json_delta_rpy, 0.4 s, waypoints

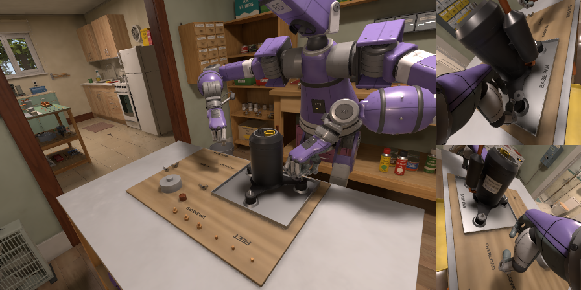R 415 -224 111, 0 0 -100, 71 71 0, 18, tips 17 23 107, 17 70 108, 7 44 74, -10 40 66. L 414 91 59, 0 1 -100, -73 69 0, 11, tips 17 -28 107, 18 -65 108, 6 -43 74, -10 -40 66. Base. Camera 986 324 454, -64 -65 -40, -67 73 -13

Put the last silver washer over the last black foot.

{"right": {"position": {"x": 0.0, "y": -0.1, "z": 0.0}, "thumb": {"thumb_x": 0.0, "thumb_y": 0.1, "thumb_z": 0.0}, "index": {"index_x": 0.0, "index_y": 0.1, "index_z": 0.0}, "middle": {"middle_x": 0.0, "middle_y": 0.0, "middle_z": -0.7}, "ring": {"ring_x": 0.0, "ring_y": 0.0, "ring_z": -0.3}}, "left": {"position": {"x": -5.8, "y": -11.3, "z": 6.8}, "rotation": {"roll": -0.6, "pitch": -0.2, "yaw": 27.8}, "grip": 0.22, "thumb": {"thumb_x": -1.1, "thumb_y": 7.6, "thumb_z": 0.0}, "index": {"index_x": -1.2, "index_y": -7.2, "index_z": -0.1}, "middle": {"middle_x": 0.0, "middle_y": -0.1, "middle_z": 0.4}, "ring": {"ring_x": 0.0, "ring_y": 0.0, "ring_z": -0.5}}}
